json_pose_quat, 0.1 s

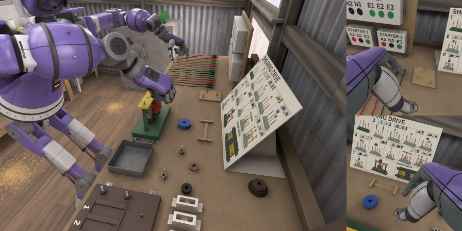R 554 -135 200, 0 37 -93, 100 -4 -1, 16, tips 15 25 124, 15 69 125, 6 43 74, -10 40 66. L 531 330 177, 27 -51 -82, -88 -47 0, 43, tips 15 -7 124, 15 -86 125, 7 -44 74, -10 -40 66. Base. Camera 694 -679 529, -16 80 -58, 98 19 0
{"right": {"position": [0.554, -0.135, 0.200], "rotation": [0.136, -0.710, -0.678, -0.133], "gripper": 0.016, "thumb": [0.015, 0.025, 0.124], "index": [0.015, 0.069, 0.125], "middle": [0.006, 0.043, 0.074], "ring": [-0.010, 0.040, 0.066]}, "left": {"position": [0.531, 0.330, 0.177], "rotation": [0.156, 0.817, -0.492, 0.256], "gripper": 0.043, "thumb": [0.015, -0.007, 0.124], "index": [0.015, -0.086, 0.125], "middle": [0.007, -0.044, 0.074], "ring": [-0.010, -0.040, 0.066]}, "base": [0.000, 0.000, 0.000]}

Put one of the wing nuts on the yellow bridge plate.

{"right": {"position": [0.589, -0.169, 0.174], "rotation": [0.088, -0.724, -0.679, -0.088], "gripper": 0.003, "thumb": [0.015, 0.032, 0.123], "index": [0.016, 0.062, 0.124], "middle": [0.006, 0.043, 0.073], "ring": [-0.010, 0.040, 0.065]}, "left": {"ring": [-0.010, -0.040, 0.065]}}
